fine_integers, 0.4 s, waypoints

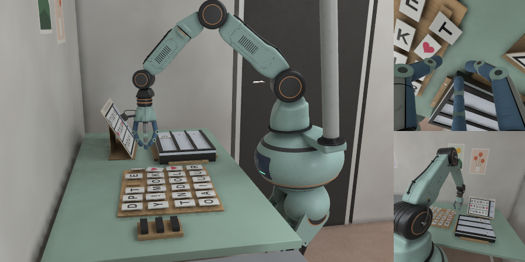R 501 -133 102, 1 4 -100, -6 -100 -4, 35, tips 0 -39 147, 17 9 147, -17 9 147. Base. Camera 612 1329 541, -20 -94 -26, -98 21 0
50075,-13307,10188,-30968,920,-137,3547,0,-3906,14687,1685,941,14712,-1677,859,14666,0,0,0

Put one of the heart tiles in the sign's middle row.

50070,-13359,10161,-30984,919,-116,3991,0,-4445,14664,1884,1040,14712,-1876,1059,14666,-11,14,1
